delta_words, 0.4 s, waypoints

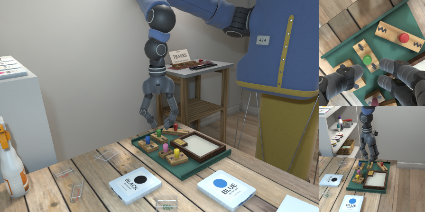R -14 355 795, 1 100 -1, 100 -1 -1, 24, tips 0 -26 177, 15 21 178, -15 21 178. Camera 441, -2 34 94, 100 5 0

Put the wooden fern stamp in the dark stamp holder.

R left 15 down 6 away 10 ccw 2 close 9t500503500i500500500m500500500
